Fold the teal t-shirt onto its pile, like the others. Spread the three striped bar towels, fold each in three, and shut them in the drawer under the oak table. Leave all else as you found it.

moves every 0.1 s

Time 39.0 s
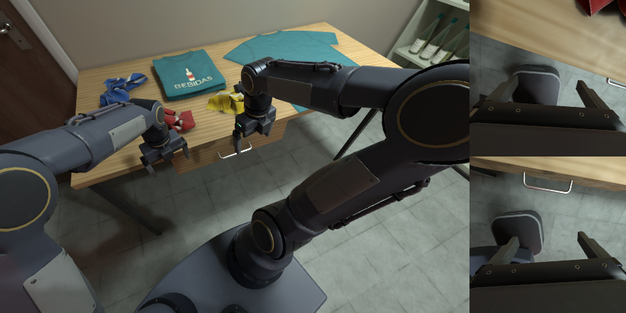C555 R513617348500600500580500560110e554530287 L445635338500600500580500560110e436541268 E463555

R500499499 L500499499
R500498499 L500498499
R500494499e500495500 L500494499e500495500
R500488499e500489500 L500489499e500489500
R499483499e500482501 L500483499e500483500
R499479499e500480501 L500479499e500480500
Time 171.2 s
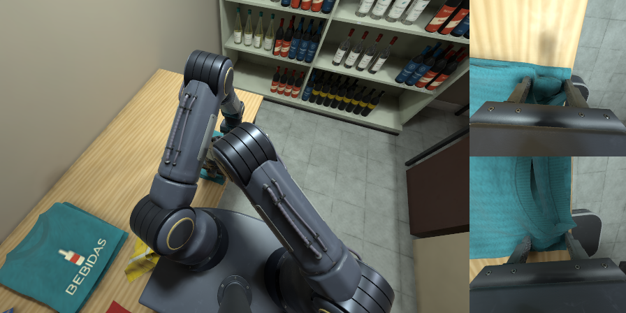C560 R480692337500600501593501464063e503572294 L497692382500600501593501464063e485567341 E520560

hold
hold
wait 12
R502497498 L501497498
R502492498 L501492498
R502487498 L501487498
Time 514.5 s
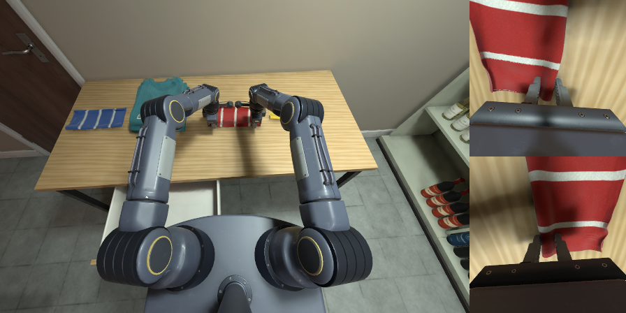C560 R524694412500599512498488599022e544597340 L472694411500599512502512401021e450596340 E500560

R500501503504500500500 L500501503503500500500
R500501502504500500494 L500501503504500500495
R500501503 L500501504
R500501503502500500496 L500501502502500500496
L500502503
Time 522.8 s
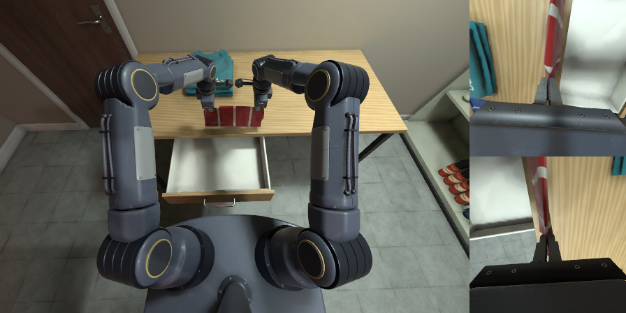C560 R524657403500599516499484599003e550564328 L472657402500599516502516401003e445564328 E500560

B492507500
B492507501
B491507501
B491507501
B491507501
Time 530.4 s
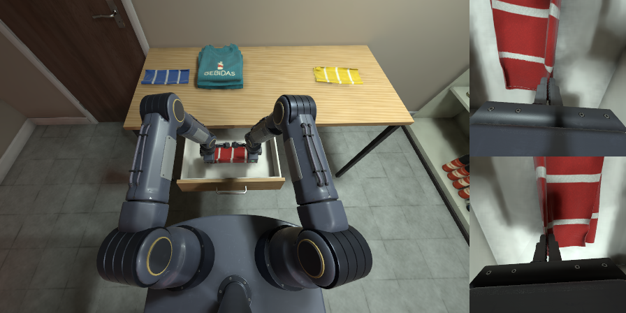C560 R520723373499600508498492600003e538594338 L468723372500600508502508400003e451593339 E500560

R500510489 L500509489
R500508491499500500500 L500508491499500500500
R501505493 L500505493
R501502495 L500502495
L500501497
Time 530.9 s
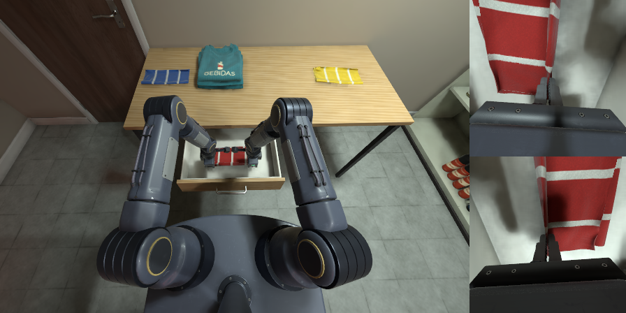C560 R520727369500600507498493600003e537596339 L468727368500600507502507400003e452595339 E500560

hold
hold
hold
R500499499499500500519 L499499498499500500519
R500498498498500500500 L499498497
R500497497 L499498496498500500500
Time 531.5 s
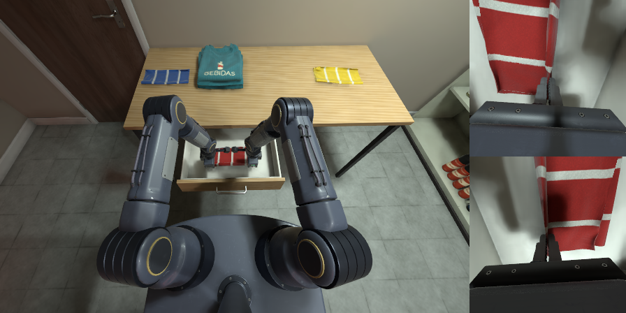C560 R520726369500600505498495600003e537596339 L468726368500600506501506400003e452595339 E500560

R500498496499500500500 L500498496
R500498496499500500500 L500498496
R500498496 L501498496499500500500
R500498496499500500500 L501498496
R500498495 L500499495
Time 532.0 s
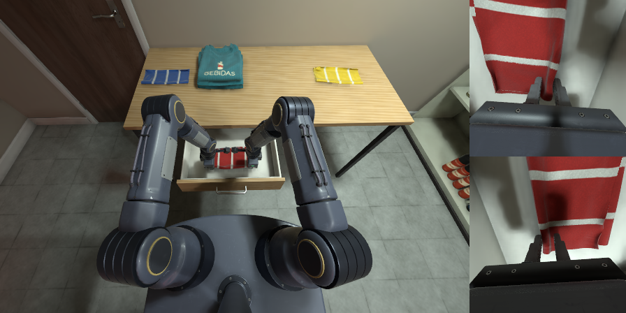C560 R520726367500600503498497600022e538595338 L468726366500600503502503400022e451595339 E500560

R500499494499500500500 L500499493499500500500
R500499492499500500500 L500498492
R500499491499500500500 L501498491498500500500
R500498491499500500500 L501499491
R501499490498500500500 L500499491
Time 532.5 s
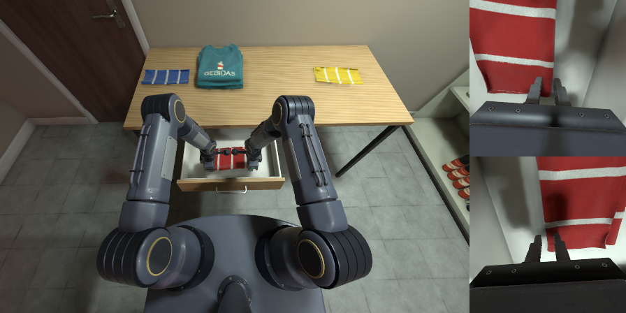C560 R520725363500600501498499600022e537594338 L468725362500600501502501400022e452594339 E500560

R500498491 L500498491499500500500
R500493493 L500493493
R500486496 L500486497
R501479499 L500478499
R500473499500500500503 L500473499500500500503
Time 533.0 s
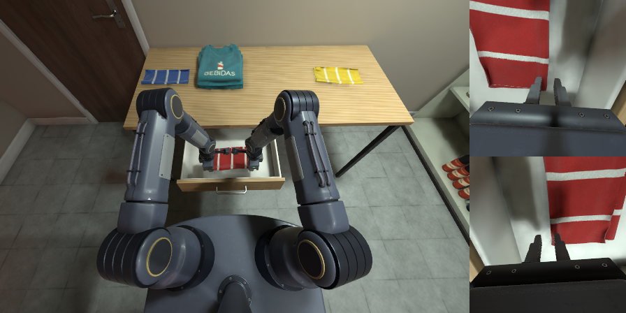C560 R520719361500600501498499600022e538589337 L468719360500600500502500400022e451588338 E500560

R500468502 L501468501
R500464505501500500505 L500465505501500500505
R500463510 L500463510
R499464513501500500508 L499464513501500500503
R499465516501500500500 L500465516
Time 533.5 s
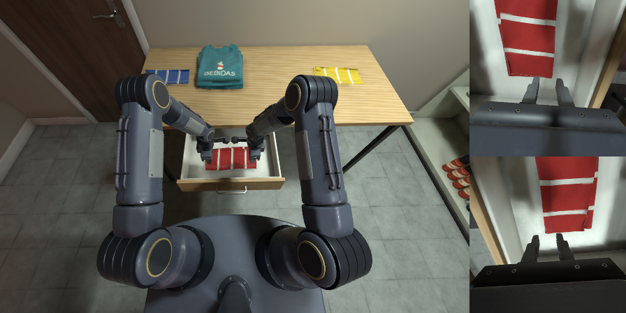C560 R520701366500600502498498600031e542575333 L468701365500600502502502400030e447575333 E500560

R500465518 L500465518501500500503
R500468518501500500500 L500468518501500500500
R501469519501500500504 L500469519502500500500
R502471520502500500500 L501471520
R503472521 L502472522502500500504
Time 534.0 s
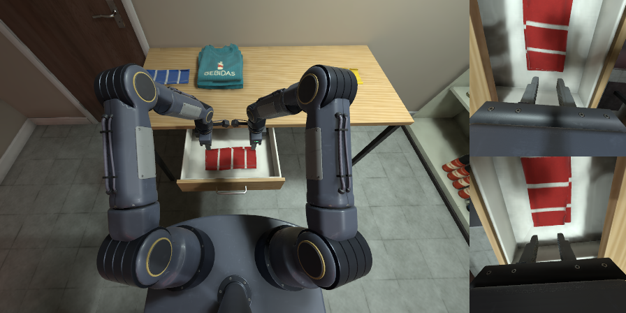C560 R520685376500600504498496600035e546567330 L468685375500600504501504400037e443567329 E500560

R503473524502501500500 L503473524
R504473525502501500504 L504474526502501500500
R505475526 L505475528
R506476527501500500500 L505476528502501500504
R506479527 L505479528
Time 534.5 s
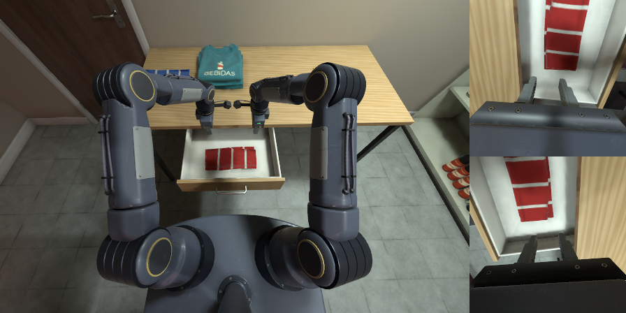C560 R523672390500600506499494600039e549566329 L470672389500600507500507400041e443566329 E500560

R505481526502501500503 L505481527
R504487521 L504486521501500500500
R503490515 L503490515
R502494507 L501495507
hold
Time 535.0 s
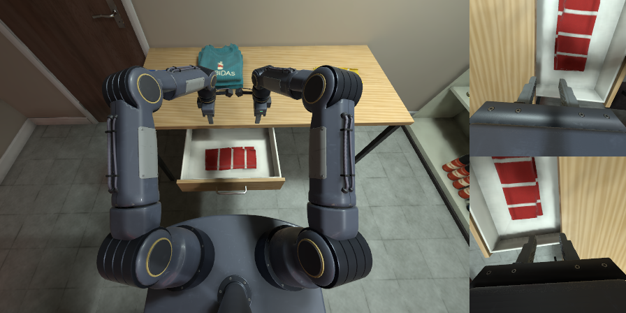C560 R524667398500600508500492600042e550569330 L472667398500600508500508400041e445569330 E500560

L500499499
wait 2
B502497500
B505492499
B509486499
B512480499
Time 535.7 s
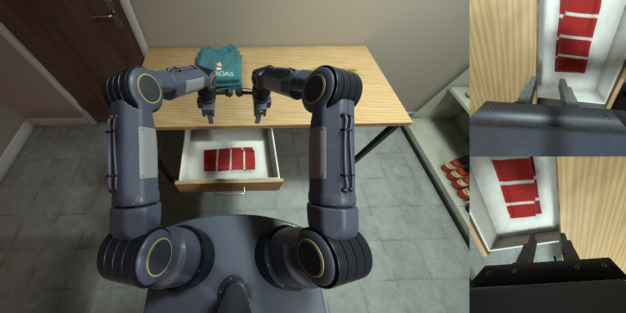C560 R524667398500600508500492600042e550569331 L472667398500600508500508400041e445570331 E500560

B516474499
B519469498
B522464497
B525459497
B528454497
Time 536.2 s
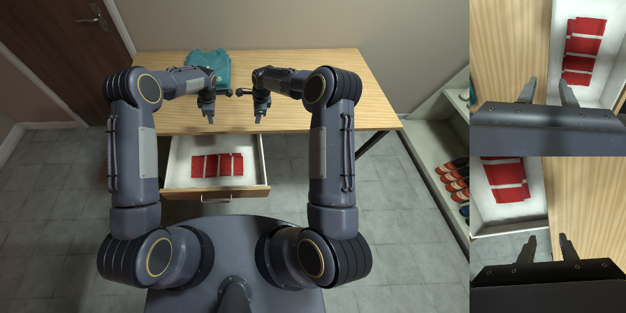C560 R524667398500600508500492600042e550569331 L472667398500600508500508400041e445570331 E500560

B531449497
B532446496
B534444496
R500499498 B536441496
B538439496
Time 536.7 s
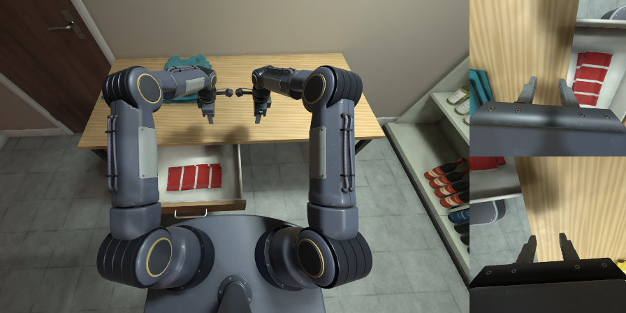C560 R524667398500600508500492600042e550569331 L472667398500600508500508400041e445569331 E500560

B539436495
B540434495
B540433495
B540434496
B541434496
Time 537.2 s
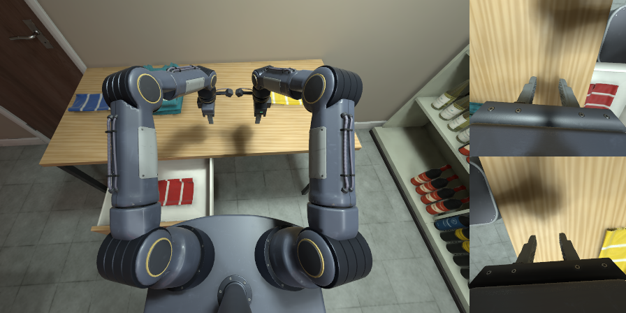C560 R524667398500600508500492600042e550569330 L472667398500600508500508400041e445569330 E500560

B540435496
B538437495
B536439496
B536441496
B535443496
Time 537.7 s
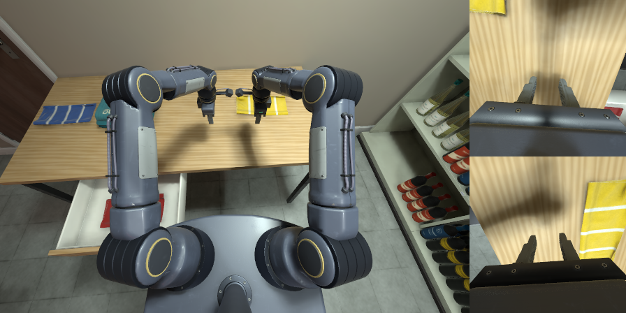C560 R524667398500600508500492600042e550569331 L472667398500600508500508400041e445569331 E500560

B532448496
B529452497
B526457497
B524461497
B521466498
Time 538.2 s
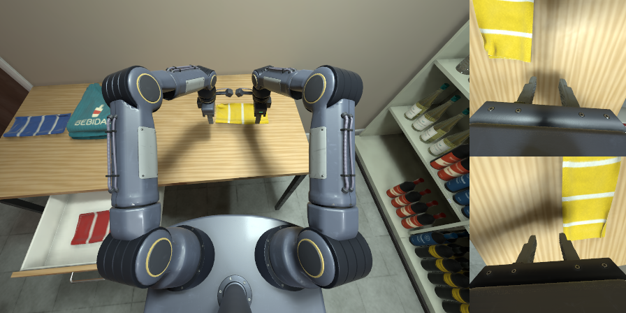C560 R524667398500600508500492600042e549569330 L472667398500600508500508400041e444569330 E500560

B518471498
B514477498
B510483499
B507489500
B503495500
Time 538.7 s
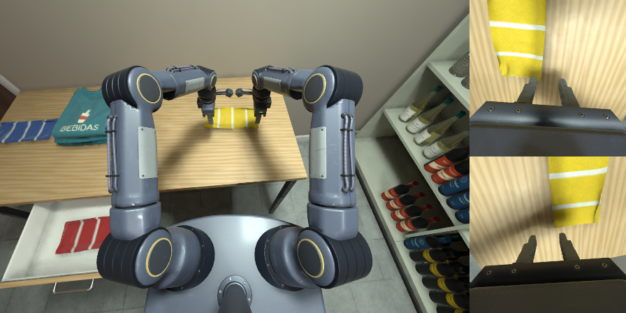C560 R524667398500600508500492600042e549569330 L472667398500600508500508400041e444569330 E500560

hold
hold
hold
hold
R499503502 L499503502
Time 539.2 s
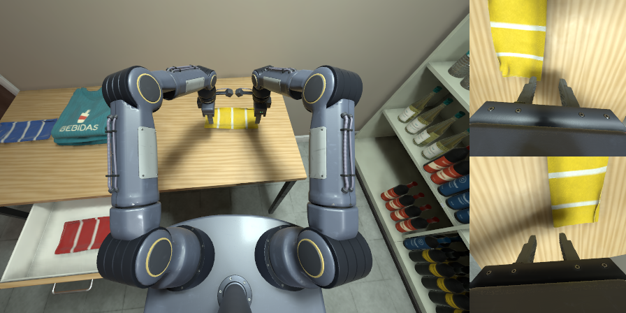C560 R524667398500600508500492600042e550569330 L472667398500600508500508400041e445569330 E500560

R497506505 L498506505
R496512508 L496512508
R495516511 L495516510
R495520511501500500500 L495520510501500500500
R494522511 L495522511
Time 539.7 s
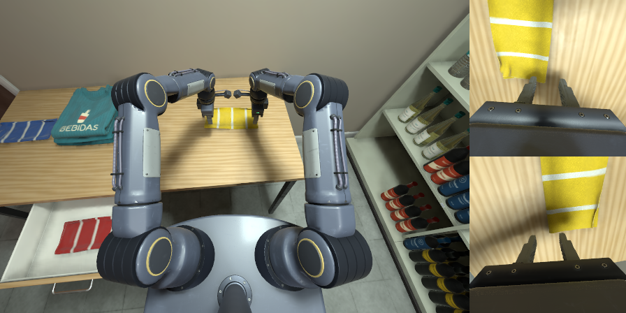C560 R522674403500600508500492600042e547577334 L470674402500600508500508400041e445577334 E500560

R496524510501499500500 L496524509
R496524508501499500500 L496524508501499500500
R497525506 L497525505
R498524504 L498524504
R499523501501500500500 L499523501
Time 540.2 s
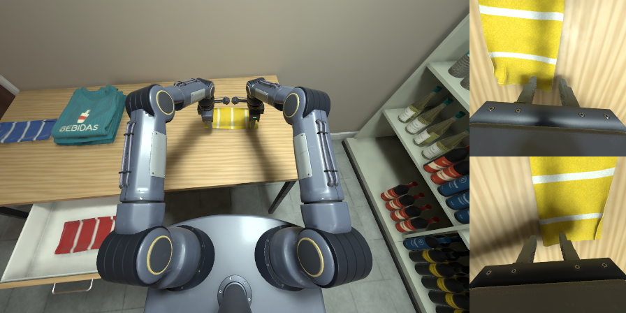C560 R520687407500600509499491600042e544589338 L468687406500600509501509400041e446588337 E500560

R500521500 L500520500
R500516499 L500516499
R500512499 L500512499
R500505499 L500505499
hold
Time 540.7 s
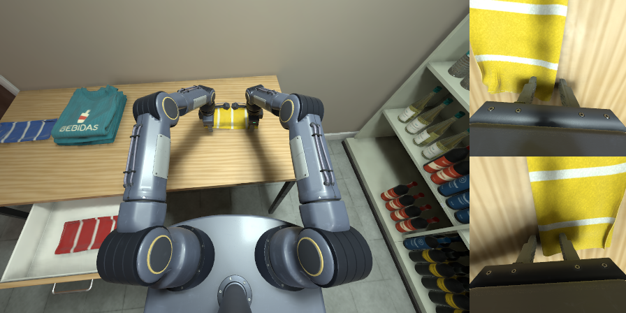C560 R520694408500600510499490600042e543595339 L468694407500600509501509400041e447593339 E500560

hold
R500502498500500500496 L500502499501500500497
hold
hold
hold
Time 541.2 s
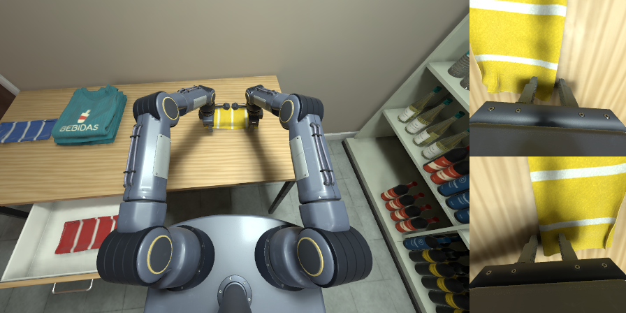C560 R520694408500600509499491600038e543595339 L468694407500600509501509400039e447593339 E500560

R500502500501500500495 L500502500501500500495
R500502501 L500502501
R500501503502500500495 L500501502502500500495
R500501504503500500500 L500502503
R500501503503500500495 L500501503503500500495
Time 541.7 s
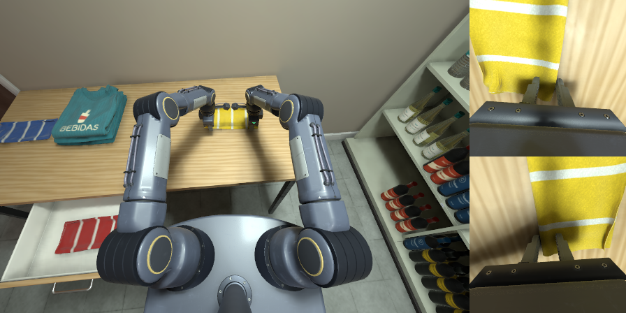C560 R520694408500599510499490599025e543595340 L468694408500599510502510401025e447593339 E500560

R500501504504500500500 L500501503503500500500
R500501503504500500495 L500501502504500500495
R500502504504500500500 L500502503504500500500
R500502503504500500495 L500502503504500500495
R500502504
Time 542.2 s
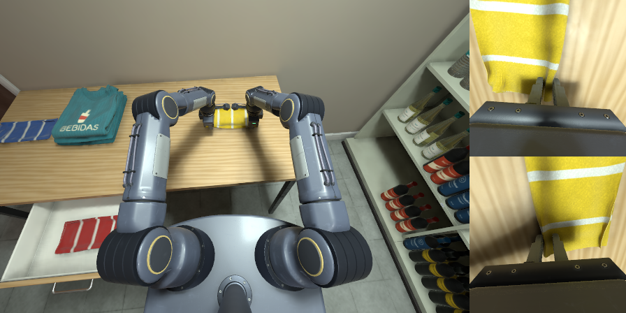C560 R520694410500599515499485599017e543593340 L468694409500599515502515401018e447592339 E500560

R500502502502500500495 L500502503502500500495
R500502503 L500502504
R500502503501500500493 L500502504501500500493
R500502503501500500493 L500502503501500500493
R500502501 L500502503501500500495
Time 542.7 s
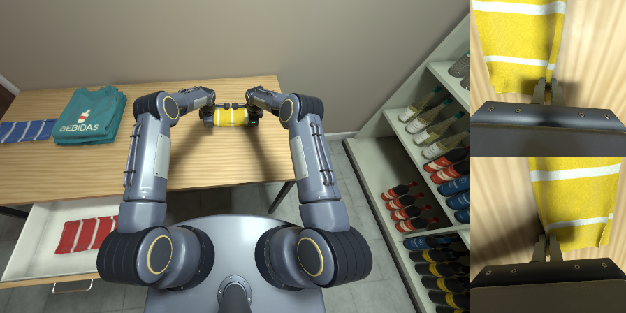C560 R520694411500599516499484599006e543594339 L468694410500599515502515401009e447593339 E500560

R500502501 L500502502501500500495
R500503501 L500503502
R500503501 L500503502
R500503501 L500503502
hold
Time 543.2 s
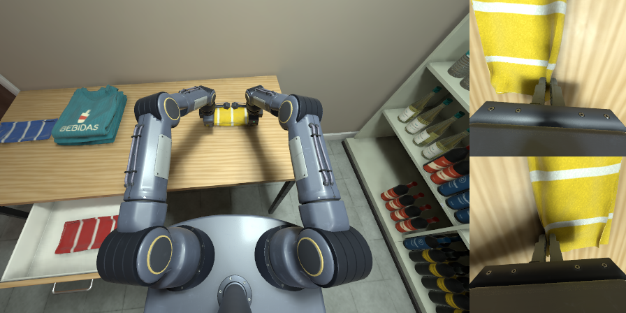C560 R520694412500599516499484599006e542595340 L468694411500599516502516401009e448594339 E500560

hold
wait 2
R501500500 L500500501
R500497501 L500497502
R500492501 L500492502
R500487501 L500487501
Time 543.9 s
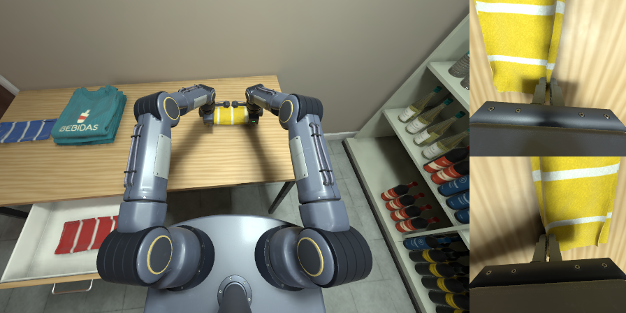C560 R520693412500599516499484599004e543595339 L468693411500599516502516401008e448593338 E500560

R500483501501500500500 L500483500501500500500
R500482501501500500495 L500482501
R500481500 L500481501
R500482500 L500483500
R500484500 L500483500
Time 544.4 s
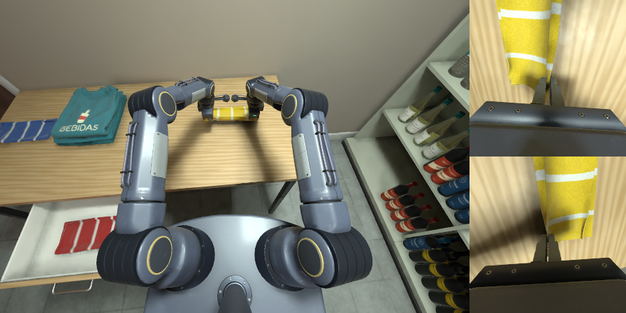C560 R520684413500599517499483599002e543589338 L468684412500599517502517401007e447588337 E500560

R500485500 L500486500
R500488500 L500488499
R500491499 L500491499
hold
L500498499
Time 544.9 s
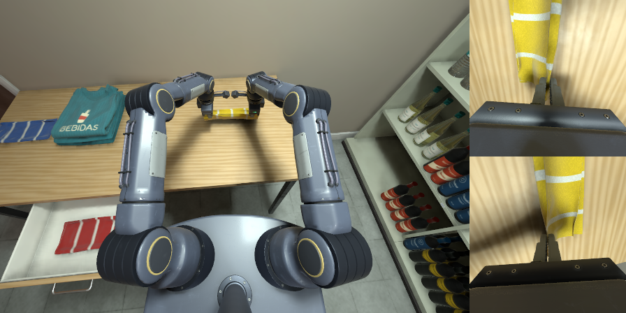C560 R520680413500599517499483599002e543586337 L468680413500599517502517401007e447585337 E500560

hold
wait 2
R500494498 L500495499
R500489498 L500489498
R500483497 L501483497
R501480495 L501479495
